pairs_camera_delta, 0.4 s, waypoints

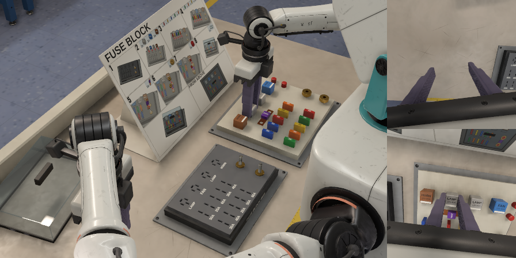R 150 -55 1474, 0 75 66, 52 -56 65, 27. L -144 201 992, 1 75 66, 33 -63 70, 80. Base. Camera 953, 0 -75 -66

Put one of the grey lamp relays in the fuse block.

R: position x=+0 y=-10 z=-10 grip=-27 | L: position x=+0 y=+0 z=+0 | base forward=+0 left=+0 turn_left=+0.0
